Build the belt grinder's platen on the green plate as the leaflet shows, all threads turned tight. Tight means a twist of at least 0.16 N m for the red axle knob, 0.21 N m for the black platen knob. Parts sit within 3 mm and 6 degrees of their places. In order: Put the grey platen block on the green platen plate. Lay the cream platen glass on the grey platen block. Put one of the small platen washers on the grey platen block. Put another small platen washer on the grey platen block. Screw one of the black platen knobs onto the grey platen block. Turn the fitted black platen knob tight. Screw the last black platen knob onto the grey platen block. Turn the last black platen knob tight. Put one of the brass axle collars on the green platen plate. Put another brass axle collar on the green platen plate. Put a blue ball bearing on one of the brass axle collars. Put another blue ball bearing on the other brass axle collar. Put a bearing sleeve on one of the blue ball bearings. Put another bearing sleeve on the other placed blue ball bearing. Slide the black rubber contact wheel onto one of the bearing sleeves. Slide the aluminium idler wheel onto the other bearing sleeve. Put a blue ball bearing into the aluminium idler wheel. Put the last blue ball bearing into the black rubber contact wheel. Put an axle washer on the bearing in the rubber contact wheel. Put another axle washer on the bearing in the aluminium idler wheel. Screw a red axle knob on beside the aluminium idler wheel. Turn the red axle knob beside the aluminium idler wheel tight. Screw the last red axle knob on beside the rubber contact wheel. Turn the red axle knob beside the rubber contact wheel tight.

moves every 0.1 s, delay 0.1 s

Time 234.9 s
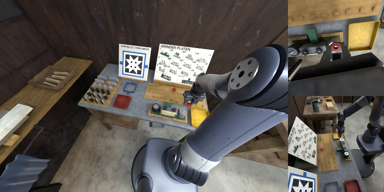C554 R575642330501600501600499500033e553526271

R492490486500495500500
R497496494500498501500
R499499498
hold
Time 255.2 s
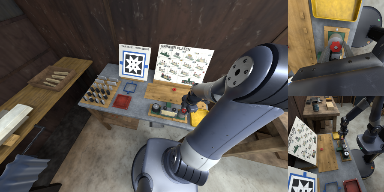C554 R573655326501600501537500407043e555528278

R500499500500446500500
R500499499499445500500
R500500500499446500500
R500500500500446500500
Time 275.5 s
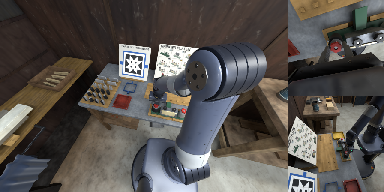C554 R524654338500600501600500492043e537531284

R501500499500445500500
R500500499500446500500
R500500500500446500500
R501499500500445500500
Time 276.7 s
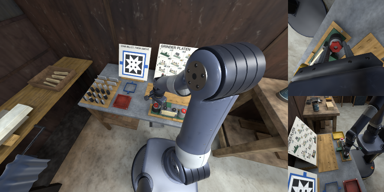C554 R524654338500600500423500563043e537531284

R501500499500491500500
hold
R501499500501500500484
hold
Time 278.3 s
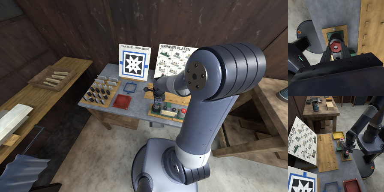C554 R524654338501600500519500598033e537531284

R500500500501551500500
R500500501500551500500
R500500501500551500500
R500500501501551500500
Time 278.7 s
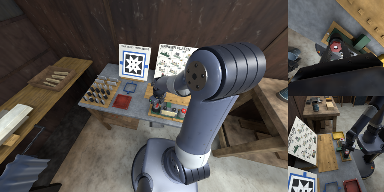C554 R524654338500600500583500556033e537531284

R500500501501551500500
R501500501501550500500
R501500501501551500500
R501500501501551499500
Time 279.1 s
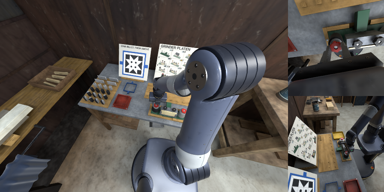C554 R524654338500600500596500473033e537531284

R501500501500551499500
R501500501500551500500
R501500501500551500500
R502500501500551499500
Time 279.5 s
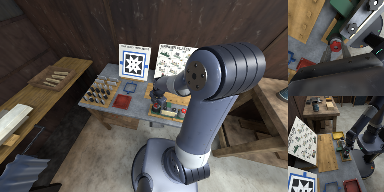C554 R524654338500600500557500418033e537531285

R502500500500550499500
R502500500500550499500
R502500500500551499500
R502500500500551499500
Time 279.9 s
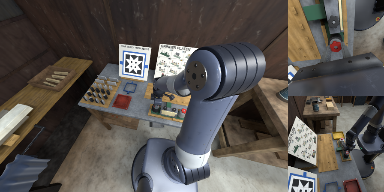C554 R524654338500600500483500401033e537531284

R502500500500550499500
R502500500500543500500
R502500499500533500500
R501500499500521499500
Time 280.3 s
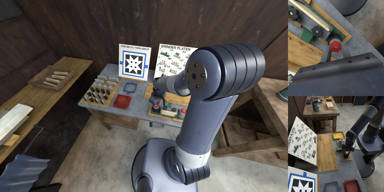C554 R524654338500600500418500443033e537531285

R501500499500508499500
hold
hold
R501500499500500500510
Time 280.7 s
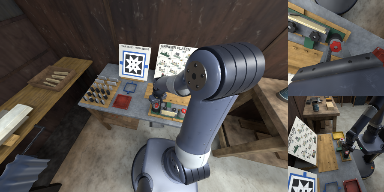C554 R524654338500600500411500454033e537531284

hold
hold
hold
R501499500500495500500
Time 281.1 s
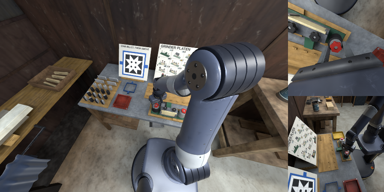C554 R524654338500600500411500454043e537531285

R501499500500474500500
R501500500500455500500
R500500499500447500500
R500499499500445500500
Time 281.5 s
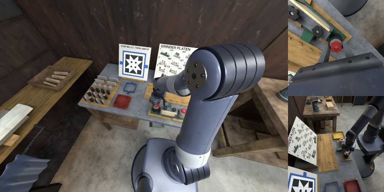C554 R524654338500600500433500425043e537531285

R501499499500444500500
R501500500500445500500
R501500500500445501500
R500499500500446501500
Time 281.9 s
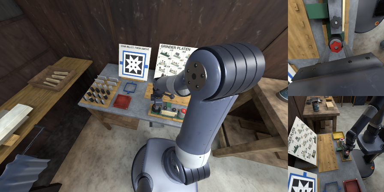C554 R524654338501600500512500401043e537531285

R501499499500445500500
R501500499500445500500
R500500499500445500500
R500500500500445500500
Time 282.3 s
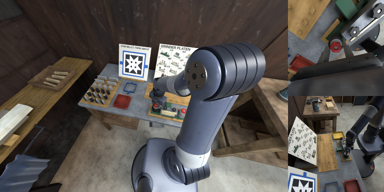C554 R524654338500600500581500442043e537531284

R501499500500445500500
R501499499500445500500
R501499499500445500500
R500500500500445500500
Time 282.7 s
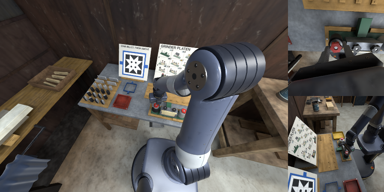C554 R524654338500600500598500521043e537531284

R500500500500446500500
R501500499500445500500
R501499499500446500500
R501499500500445500500
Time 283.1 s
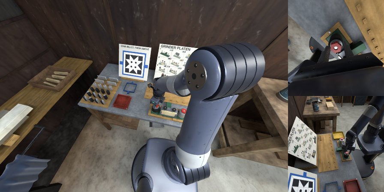C554 R524654338500600500549500587043e537531285

R500500500500446500500
R500500499500446500500
R501499499500446500500
R501499499500447500500
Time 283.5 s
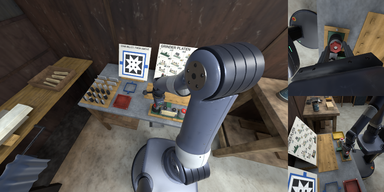C554 R524654338500600500469500595043e537531285

R501500500500458500500
R500500500500470500500
R501500499500485500500
R501499499
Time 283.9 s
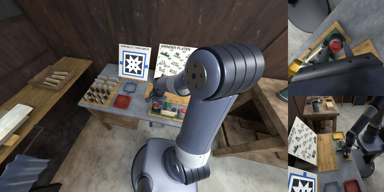C554 R524654338501600500416500555043e537531285

hold
R500499500500500500484
hold
R501500499
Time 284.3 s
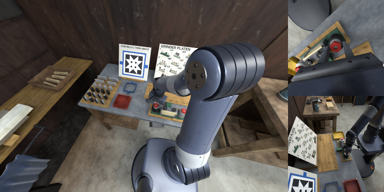C554 R524654338501600500416501554041e537531285

hold
R500500499500505501500
R500500499500526500493
R500500499501546500504
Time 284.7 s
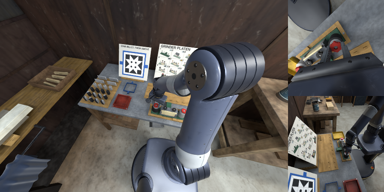C554 R524654338501600500417500556033e537531285

R500500500501553500500
R500500500500554500500
R500500500500554500500
R500500500501555500500
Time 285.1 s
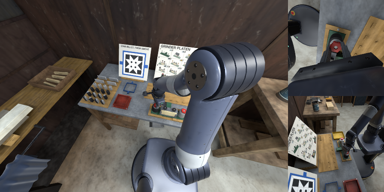C554 R524654338501600500478500598033e537531285

R500500500501555500500
R500500500500556500500
R500500500501554500500
R500500501501555500500
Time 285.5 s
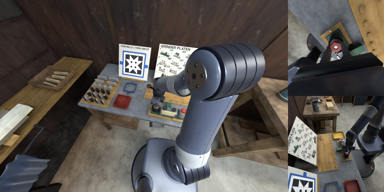C554 R524654338500600500558500581033e537531285

R500500501500555500500
R500500501501554500500
R501500501501555500500
R501500501500556500500
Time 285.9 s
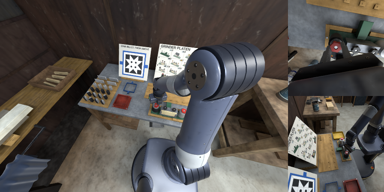C554 R524654338500600500599500512033e537531285

R501500501500555500500
R501500501501555499500
R501500501501556499500
R501500501500555500500
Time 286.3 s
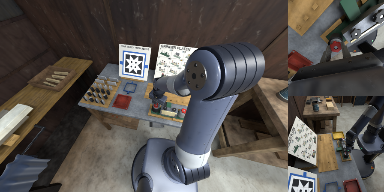C554 R524654338500600500575500434033e537531285

R501500500500555500500
R501500500500554499500
R502500500500554499500
R502500500500554500500
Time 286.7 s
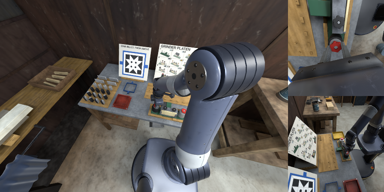C554 R524654338500600500491500400033e537531285

R502500500500555500500
R501500500500553499500
R501500500500542499500
R501500500500529500500
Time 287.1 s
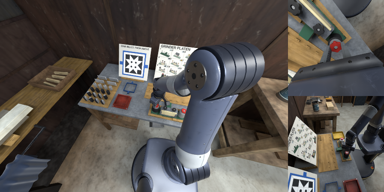C554 R524654338500600500427500432033e537531285

R501500499500515500500
hold
hold
R501500499500500500510
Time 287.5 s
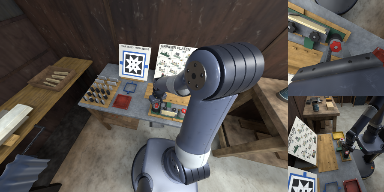C554 R524654338500600500411500454033e537531285

hold
R501500500
hold
R501499500500494500500
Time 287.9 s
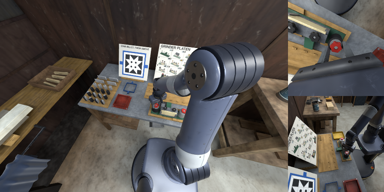C554 R524655338500600500411500454043e537531285

R501499499500474500500
R500500499500455500500
R500500499500447500500
R501499500500445500500
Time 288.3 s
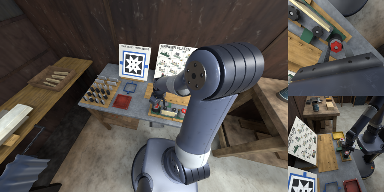C554 R524655338500600500434500425043e537531285

R501499500500445500500
R500500500500444500500
R500500499500446501500
R501500499500445501500
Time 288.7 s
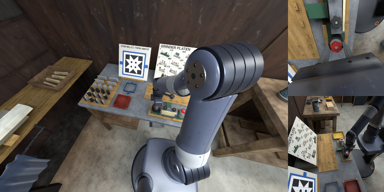C554 R524655338501600500522500402043e537531285

R501499499500445500500
R501499500500446500500
R500499500500445500500
R501500499500445500500
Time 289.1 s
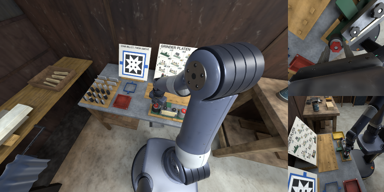C554 R524654338500600500582500442043e537531285

R501500499500446500500
R501500500500445500500
R500499500500445500500
R500499499500446500500
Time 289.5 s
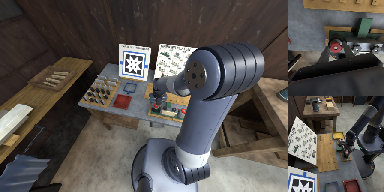C554 R524655338500600501597500523043e537531285

R501500499500446500500
R501500499500446500500
R500499500500446500500
R500499500500446500500
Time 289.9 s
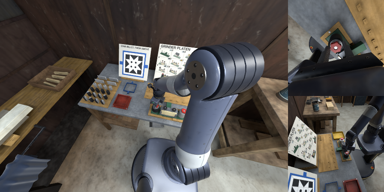C554 R524655338500600500540500592043e537531285

R501500499500445500500
R501500499500446500500
R501499500500445500500
R500499500500448500500
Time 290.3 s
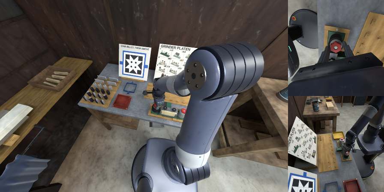C554 R524654338500600500458500591043e537531285

R500500499500459500500
R501500499500471500500
R501500499500485500500
hold
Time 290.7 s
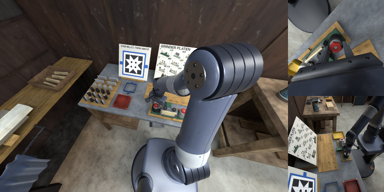C554 R524655338501600500417501556043e537531285

hold
R501499500500501500482
hold
hold
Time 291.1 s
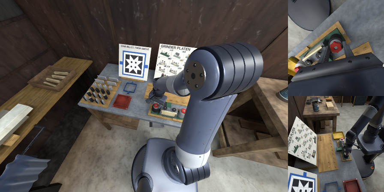C554 R524655338501600500415501553043e537531285

hold
hold
hold
R500500499501505500500
R500500499501524500490
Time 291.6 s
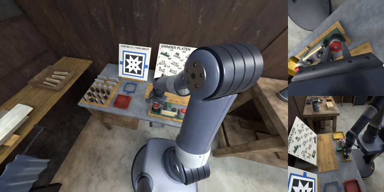C554 R524654338501600500416501555033e537531285

R500500499500542501500
R500500499500550501500
R500500500500551500500
R500500500500550500500
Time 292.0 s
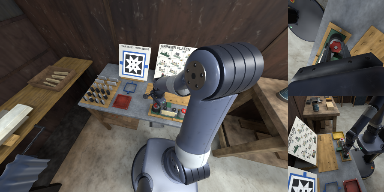C554 R524655338501600500456500590033e537531285

R500500500501551500500
R500500500501552500500
R500500500501551500500
R500500500501552500500
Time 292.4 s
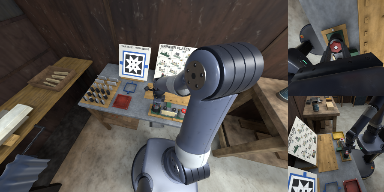C554 R524655338500600500531500595033e537531285

R500500501501552500500
R500500501501551500500
R500500501501551499500
R500500501500551499500
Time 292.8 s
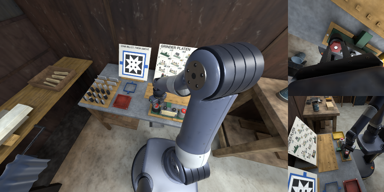C554 R524655338500600500593500536033e537531285

R501500501500552499500
R501500501501551499500
R501500501501551499500
R501500501500551499500
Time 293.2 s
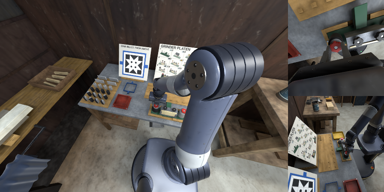C554 R524655338500600500595500468033e537531285

R501500501500551499500
R501500501500550499500
R502500501500551499500
R502500500500551499500
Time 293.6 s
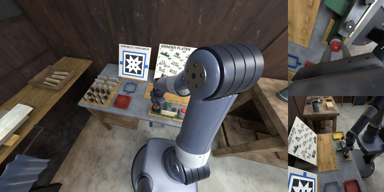C554 R524655338500600500545500411033e537531285

R502500500500551499500
R502500500500552499500
R502500500500550499500
R502500500500543500500
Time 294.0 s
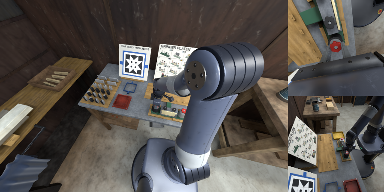C554 R524655338500600501469501405033e537531285

R502500500499535500500
R502500499499526499500
R501500499500520500500
R501500499500511500500
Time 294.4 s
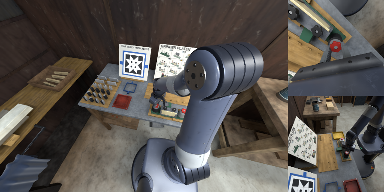C554 R524655338500600501425501434033e537531285

hold
hold
R501500499500501500511
hold
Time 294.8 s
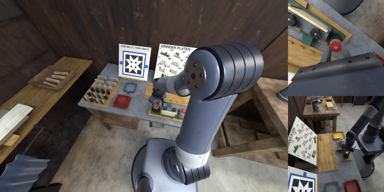C554 R524655338500600501419501441033e537531285

hold
R501499500
R501498500
R501492500
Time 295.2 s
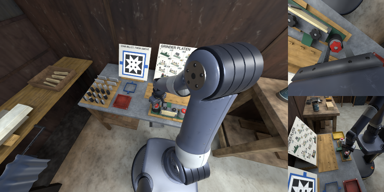C554 R524655338500600501419500442044e537531285

R501484500500500500516
R501472501
R501462502
R502456505
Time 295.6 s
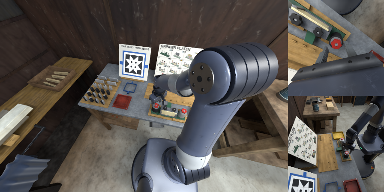C554 R524646338500600501419501442060e539528277

R503455508
R503457510
R503461510
R502473507
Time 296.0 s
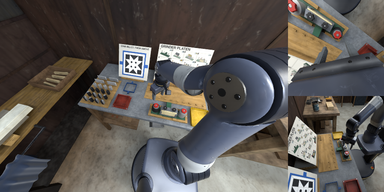C554 R525628342500600501419501442060e541526270

R502482504
R501493501
R501498500
hold
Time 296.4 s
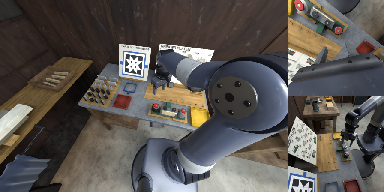C554 R526620344500600501419501442060e541526268

hold
hold
hold
hold
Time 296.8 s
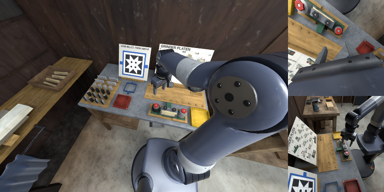C554 R526620344500600501419501442060e541526268

hold
hold
hold
hold
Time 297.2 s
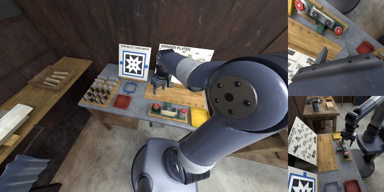C554 R526620344500600501419501442060e541526268

done
